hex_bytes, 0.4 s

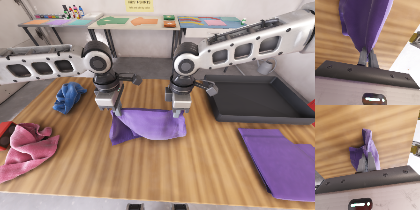R 69 343 267, 0 100 1, -3 1 -100, 4. L -144 342 274, 0 100 0, -4 0 -100, 7. Base. Head 0 48. Camera 520, 0 74 67, 100 0 0

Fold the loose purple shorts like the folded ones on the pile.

7D985084A7F180180CFFF7DE8548548018107E3F64800800800800800
